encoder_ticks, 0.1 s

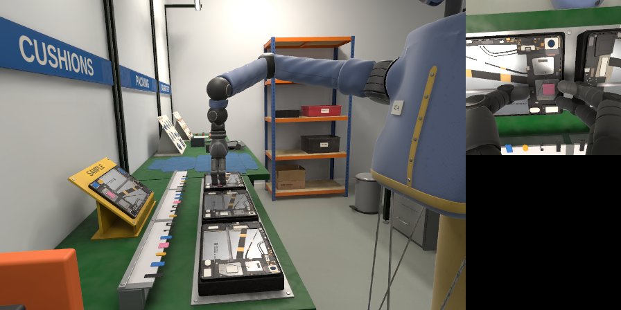R joints 112 54 -120 116 -74 6 66, 668 -349 846, 0 0 -100, 11 99 0, 46, tips 0 -35 158, 15 33 160, -15 33 160. Torso joints 602. Base. Camera 692 769 1163, -7 -98 -18, -100 7 -3
3322,2660,680,3373,1211,2116,2802,46,0,-35,158,15,33,160,-15,33,160,602,0,0,2048

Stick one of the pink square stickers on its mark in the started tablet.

3320,2657,681,3371,1212,2116,2803,38,0,-32,158,15,29,160,-15,28,160,602,0,0,2048
